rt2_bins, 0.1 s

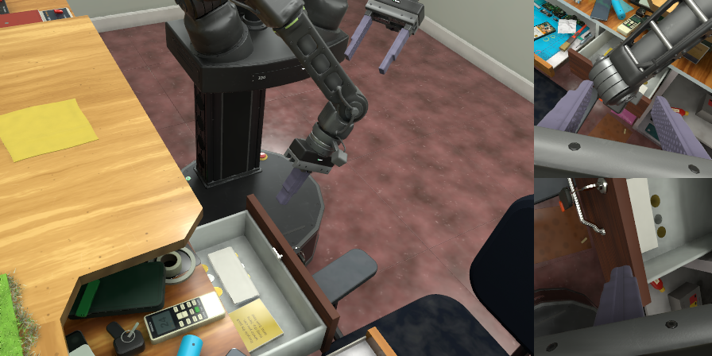R 486 -179 778, -1 -50 -86, 0 -86 50, 0. L 446 13 1070, 33 -71 -62, -91 -42 0, 70. Camera 1132 -641 1578, -61 39 -68, 48 88 7

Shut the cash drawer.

0 127 128 116 121 128 128 255 128 128 128 128 128 128 93
